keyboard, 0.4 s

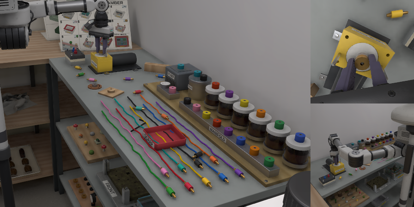R -233 584 1877, 0 100 0, -90 0 43, 26. Base. Camera 680, 2 41 91, 100 -5 0

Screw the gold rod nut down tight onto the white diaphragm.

> e12 z10
